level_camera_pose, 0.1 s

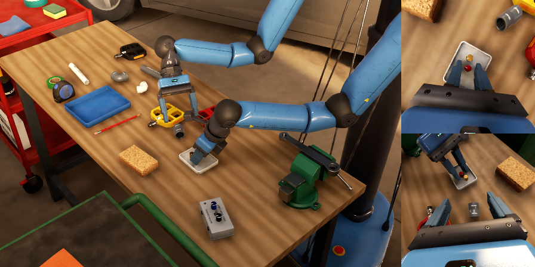R -77 905 1181, 20 69 -69, -96 0 -28, 85. L -21 966 1060, -36 90 25, 55 -1 83, 31. Base. Camera 988, -1 64 77, 100 2 0
R481726545520569431404500472085 L495741515464590525555499583031 B500500500

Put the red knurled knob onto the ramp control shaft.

L495741515464590525555499583000
